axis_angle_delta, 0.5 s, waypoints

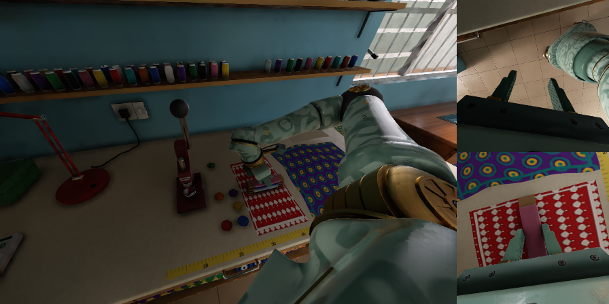R 325 -413 202, -22 -41 -89, -87 50 -1, 34. L 334 238 266, 0 0 -100, -82 -57 1, 59. Base. Head -45 40. Camera 165 -60 633, 54 -54 -64, -71 -71 0

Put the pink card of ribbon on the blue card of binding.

right position: 0.1 0.0 -0.4; gripper: 3.0
left position: 0.0 0.0 0.0
base: 0.0 0.0 0.0
